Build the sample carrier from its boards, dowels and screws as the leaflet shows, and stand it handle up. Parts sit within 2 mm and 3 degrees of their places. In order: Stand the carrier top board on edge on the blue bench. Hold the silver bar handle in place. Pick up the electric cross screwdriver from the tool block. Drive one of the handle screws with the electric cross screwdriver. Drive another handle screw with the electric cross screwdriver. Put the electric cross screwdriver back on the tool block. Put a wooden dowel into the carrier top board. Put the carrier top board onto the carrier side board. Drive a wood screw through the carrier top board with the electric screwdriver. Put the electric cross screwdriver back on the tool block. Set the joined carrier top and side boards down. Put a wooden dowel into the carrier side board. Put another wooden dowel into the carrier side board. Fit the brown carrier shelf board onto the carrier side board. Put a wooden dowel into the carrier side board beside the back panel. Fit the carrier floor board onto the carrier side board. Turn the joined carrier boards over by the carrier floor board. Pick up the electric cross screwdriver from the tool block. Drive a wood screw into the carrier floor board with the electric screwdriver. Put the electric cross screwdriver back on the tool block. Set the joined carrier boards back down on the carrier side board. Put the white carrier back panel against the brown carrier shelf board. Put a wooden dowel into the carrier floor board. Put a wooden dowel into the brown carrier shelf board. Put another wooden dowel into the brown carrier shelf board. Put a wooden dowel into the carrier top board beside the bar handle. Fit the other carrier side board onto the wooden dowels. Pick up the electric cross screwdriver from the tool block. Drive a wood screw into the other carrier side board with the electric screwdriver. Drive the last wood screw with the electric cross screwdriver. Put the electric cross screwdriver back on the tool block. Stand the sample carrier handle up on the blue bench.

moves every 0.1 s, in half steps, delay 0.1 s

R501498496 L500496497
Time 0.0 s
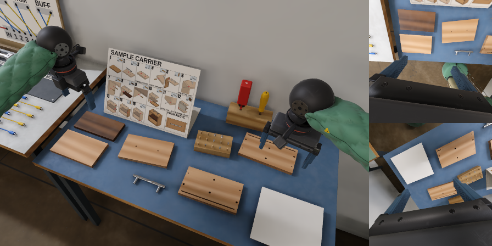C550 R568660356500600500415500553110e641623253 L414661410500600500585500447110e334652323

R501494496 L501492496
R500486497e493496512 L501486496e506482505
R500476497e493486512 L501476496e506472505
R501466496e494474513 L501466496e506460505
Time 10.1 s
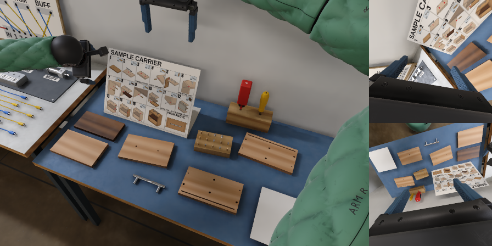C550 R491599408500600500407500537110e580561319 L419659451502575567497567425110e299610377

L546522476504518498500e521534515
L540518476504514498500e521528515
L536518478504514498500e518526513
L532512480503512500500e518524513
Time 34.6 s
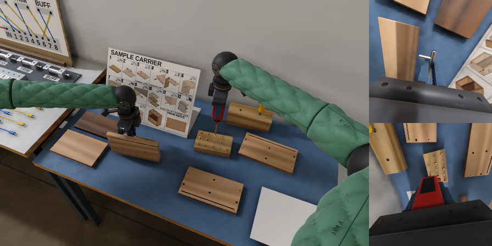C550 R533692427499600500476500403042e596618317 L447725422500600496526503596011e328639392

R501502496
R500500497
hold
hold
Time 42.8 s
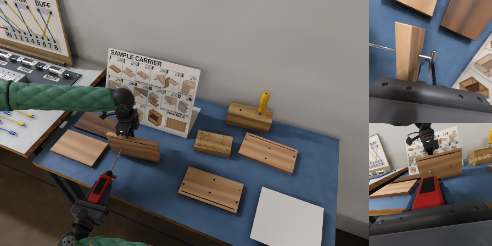C550 R428724368526500596596499474042e536724289 L446725418500600496526503596011e327640391

R503496503
R505496507502500501500
R505496509
R504496508
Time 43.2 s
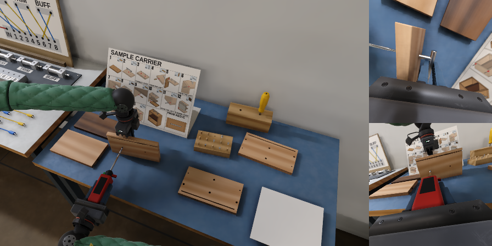C550 R428724369526500596596500474042e536724289 L446725418500600496526503596011e327640391

hold
hold
hold
hold
R503496503
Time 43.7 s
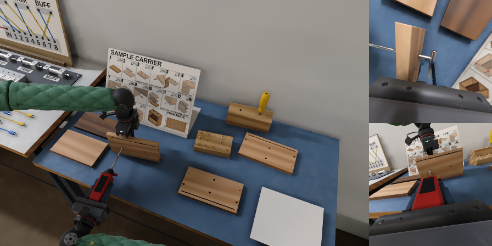C550 R428724370526500596596500474042e536723290 L446725418500600496526503596011e327640391

R505496509
R505496512
R505496512
hold
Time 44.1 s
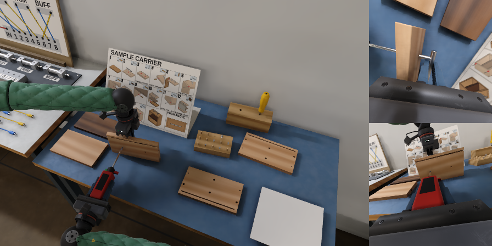C550 R429724373526499596596500474042e537723290 L446725418500600496526503596011e327640391

hold
R500496497
hold
hold
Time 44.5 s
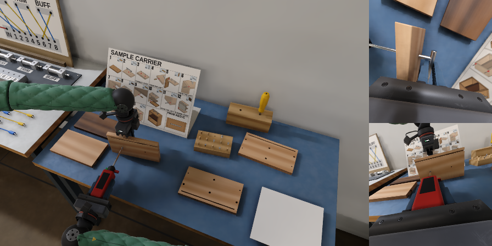C550 R429724374526499596596500474042e537723290 L446725418500600496526503596011e327640391

R502496501
R503496505
R504496508
R505496507
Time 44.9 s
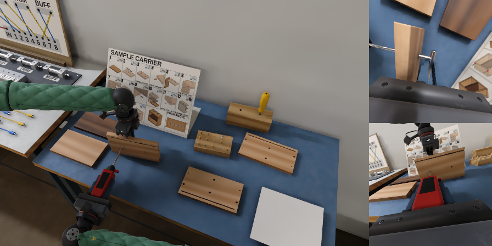C550 R429724374526500597597500474042e537723291 L446724419500600497526503596011e327640391

hold
hold
R503496505
R505496507 L499498492497498500500
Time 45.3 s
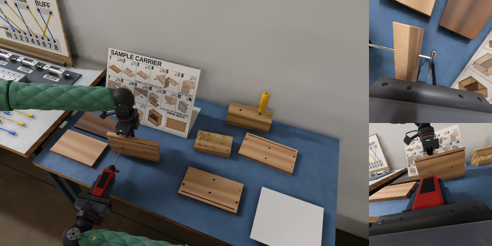C550 R429724374526499597597500474042e537723291 L446724419500600497526502596011e327640391

hold
hold
hold
hold
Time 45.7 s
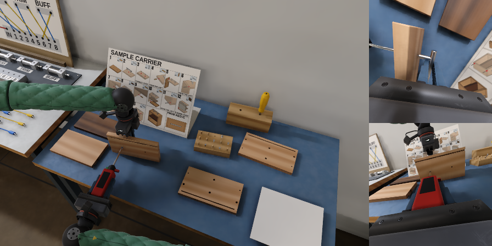C550 R429724374526499597597500474042e537723291 L446725419500600497526503597011e327640391

R504496508
hold
hold
hold
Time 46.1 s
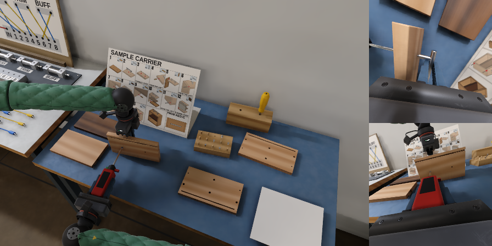C550 R429724375526499597597500474042e537723291 L446725419500600497526503597011e327640391

hold
hold
hold
hold
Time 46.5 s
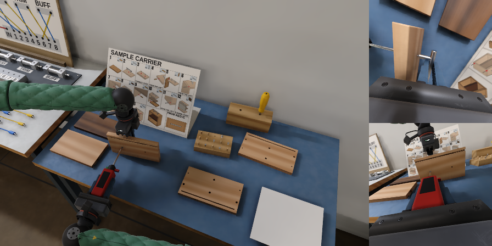C550 R429724375526499597597500474042e537723291 L446725419500600497526503597011e327640391

hold
hold
R505494507
hold
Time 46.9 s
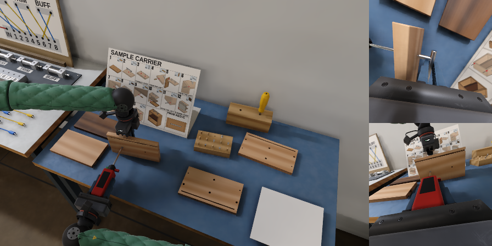C550 R429724375526499597597500474042e537723291 L446725419500600497526503597011e327640391

hold
hold
R505496507
hold
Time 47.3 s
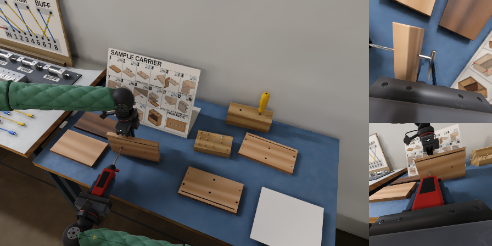C550 R429724375526500597597500474042e537723291 L446725419500600497526503597011e327640391

hold
hold
hold
hold
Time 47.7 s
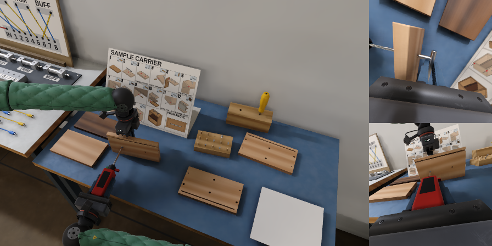C550 R429724375526499597597500474042e537723291 L446725419500600497526503597011e327640391

hold
hold
hold
hold
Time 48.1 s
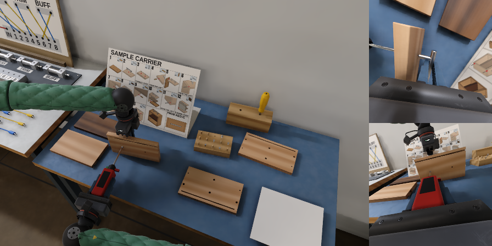C550 R429724375526499597597500474042e537723291 L446725419500600497526503597011e327640391

R505496507
hold
hold
hold
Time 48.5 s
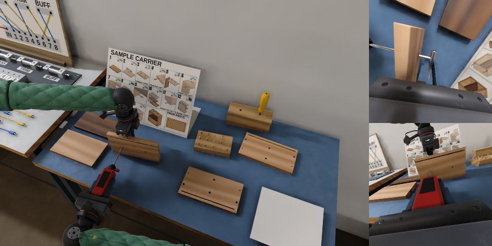C550 R429724375526499597597500474042e537722291 L446725419500600497526503597011e327640391

hold
R505496507
hold
hold
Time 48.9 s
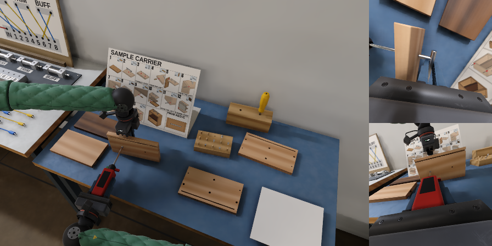C550 R429724375526499597597500474042e537722291 L446725419500600497526503597011e327640391

R505494507
hold
hold
hold
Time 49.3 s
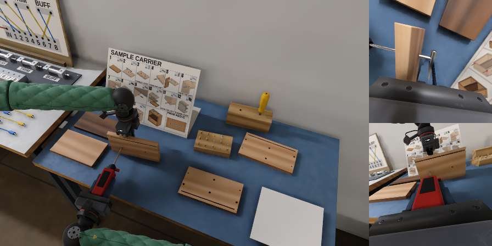C550 R430724375526500597597500474042e537722291 L446725419500600497526503597011e327640391

hold
hold
hold
hold
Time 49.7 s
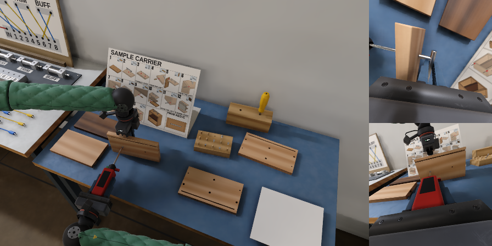C550 R430724375526500597597500474042e537722291 L446725419500600497526503597011e327640391

R505496509
R507496514
R507496519
R509494520
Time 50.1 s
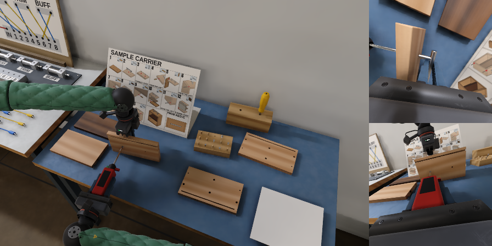C550 R430724376526499597597500474042e537722291 L446724419501600498526502596011e327640391

R509494520
R509494520
R510496522
hold
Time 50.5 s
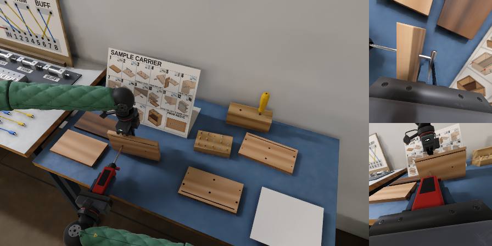C550 R430724377526499597597500474042e537722291 L446724420501600498527501596011e327640391

R510494522
R512494523
R512494523
R512494523
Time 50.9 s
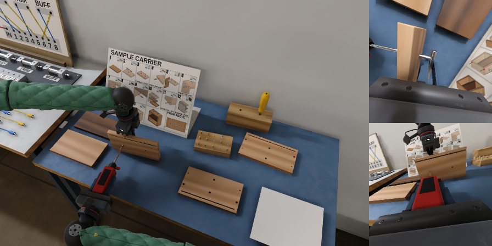C550 R430724377525499597597500475042e537722292 L446724420501600499527501596011e327640391

R511494525
hold
hold
R512494523
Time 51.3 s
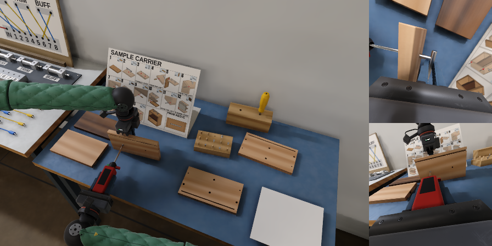C550 R430724378526499597597499474042e537722292 L446724421501600499527501596011e327640391

R512494526
hold
hold
hold
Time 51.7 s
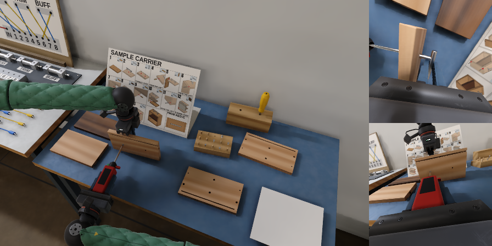C550 R430724378526499597597498474042e537722292 L446724421501600499527500596011e327640391

hold
R512496526
hold
hold
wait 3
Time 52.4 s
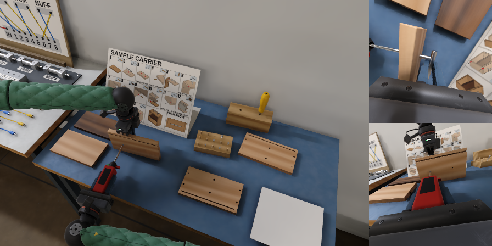C550 R430724378526499597597498474042e537722292 L446724421501600500527500596011e327640391

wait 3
R510494516
R508494506
R505496497
R502496488
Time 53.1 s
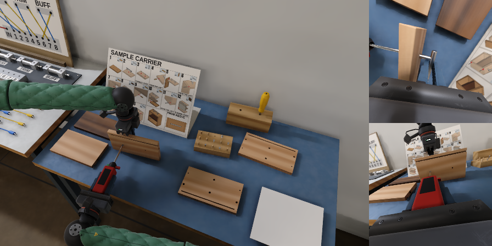C550 R430724377526499597597498474042e537722291 L446724420501600498526501597011e327640391

R496496476 L499500486
R493496465
R493496471
hold
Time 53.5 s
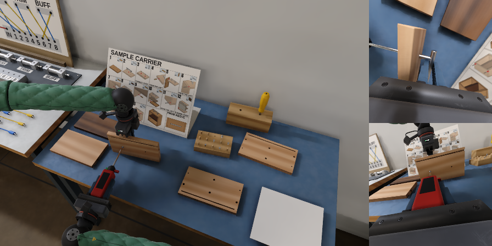C550 R429724372526500597597500474042e536724288 L446725418500600496525504597011e327640391

hold
hold
R524488468e528494492 L503498497502500501510
R550480440e555492475 L503498497502500501507
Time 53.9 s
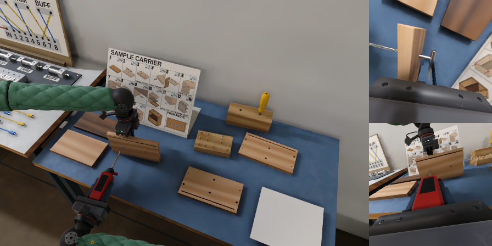C550 R429724371526499596596500474042e538724288 L446725418500600496525504597011e327640391

R581474440e582484464
R599470460e595474464 L503494497
R611468470e605464465
R612468471e606460461 L504498498
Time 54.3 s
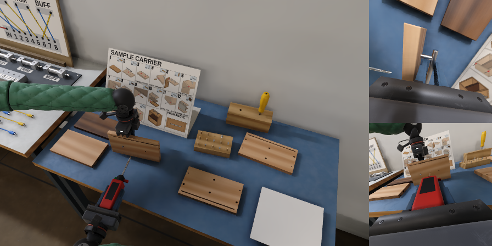C550 R446719360526500597597500474042e557719279 L446724418500600497525503597018e327640391

R608468473e601456457 L518498494
R607468475e600450455 L533496488
R610466480e598442454 L544496485
R612466487499502502500e597438453 L547496484
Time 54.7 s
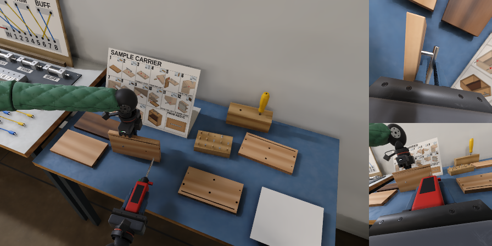C550 R469713355526500597597500474042e579709269 L451725417500600496525503597018e332641393

R612462500e591432456 L547496484
R610460509497502503500e587428461 L543496486
R610460518497504503500e580426463 L526496491
R606458526496504505500e575424466 L512496495
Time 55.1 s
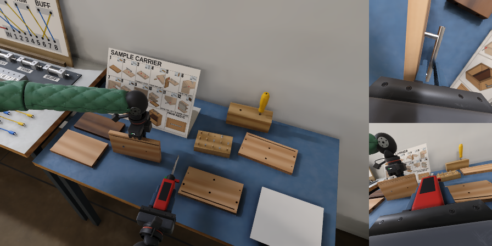C550 R489707356527502596596501473042e593699262 L459724415500600497525503597018e337642395

R604456532495504503500e568422468
R601456535493504505500e564422470 L500498497500500500482
R603456536493504505500e558422468 L500498497
R603458536495504506500e554422467
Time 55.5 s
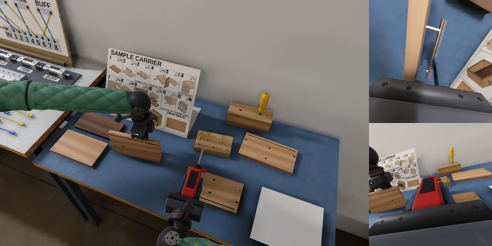C550 R514698363529507595595503470042e610679253 L461724414500600496525504597018e339642395

R600458536495504506500
R602456541492504506500
R595458543488506508500
R595458548484508513500
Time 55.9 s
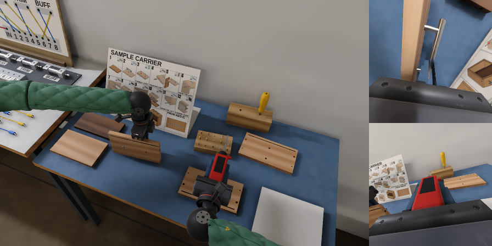C550 R535690372532514594594506467042e619664246 L461724414500600496526504597011e339642395

R590460552482510516500
R589460556477512518500e520440517
R583462559472514521500e516442531
R580460564470516524500e511446540
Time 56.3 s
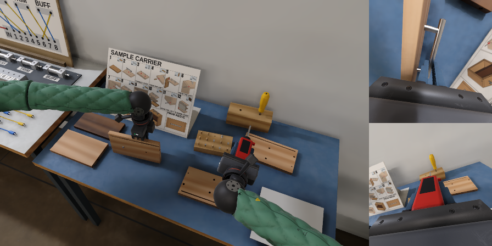C550 R552684382535529589591511460042e622655246 L461724414500600496526504597011e339642395

R578460565468516526500
R573464566466518529500
R547470568460520532500
R519476571455524535500
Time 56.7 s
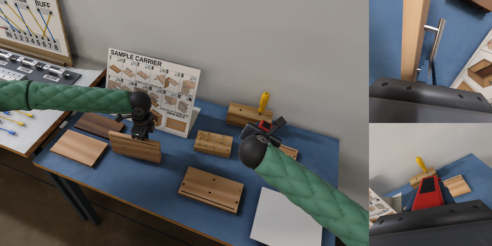C550 R570676398537559572582517445042e624642258 L461724414500600496526504597011e339642395

R479488569452524538500
R447498560452524538500
R420506556452524538500
R402512551452524538500 L498496499501500498500
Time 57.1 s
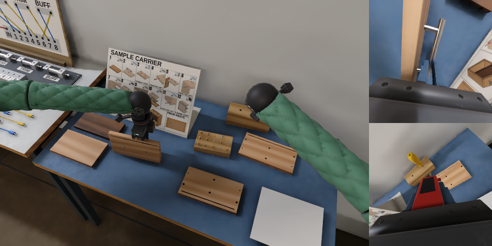C550 R566675412526588541566515426042e614641285 L461724414499600496525504597011e339642395

R394514549454524537500
R398516545455522535500e409520625
R419536534466518529500e423526592
R448548522479512519500e443530559
